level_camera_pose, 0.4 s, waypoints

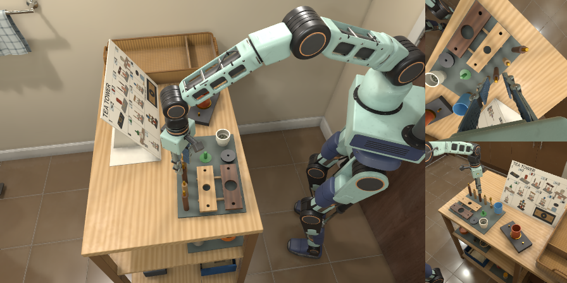R -98 837 561, 0 100 1, -47 1 -88, 37. Base. Camera 969, 0 79 61, 100 0 0
R475709390500600501453501412037 B500500500

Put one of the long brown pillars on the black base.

R475718390500600501453500412037
